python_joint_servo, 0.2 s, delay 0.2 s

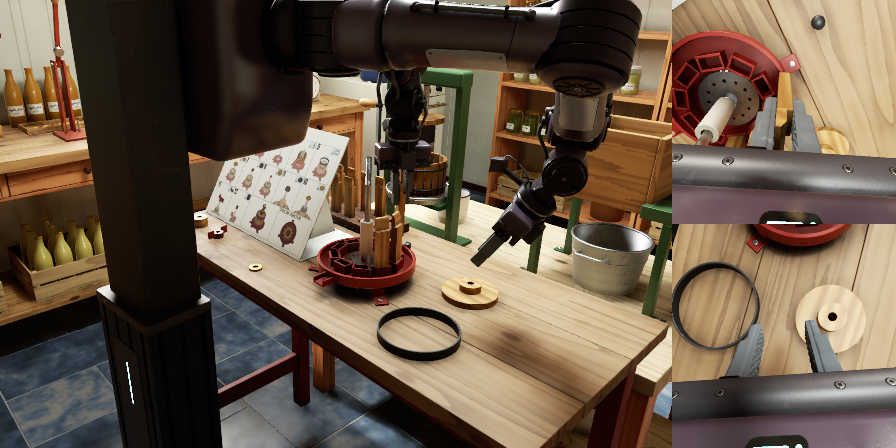R joints 93 77 -122 100 -57 30 8, 371 -312 131, -15 54 -83, 97 26 0, 39. L joints 92 -1 -109 80 -71 5 46, 450 -65 156, 0 0 -100, 81 -59 1, 13. Torso joints 822. Base. Camera -487 -757 564, 67 64 -38, 69 -73 1
right.servo_j([1.631, 1.337, -2.124, 1.742, -1.000, 0.516, 0.143])
right.gripper.move(0.039)
left.servo_j([1.614, -0.015, -1.902, 1.401, -1.243, 0.091, 0.796])
left.gripper.move(0.013)
torso.move(0.822)
base.move(0.000, 0.000, 0.000)

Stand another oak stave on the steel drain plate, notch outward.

right.servo_j([1.633, 1.337, -2.122, 1.745, -1.004, 0.515, 0.146])
left.servo_j([1.608, -0.098, -1.899, 1.471, -1.236, 0.061, 0.873])
left.gripper.move(0.000)
torso.move(0.821)
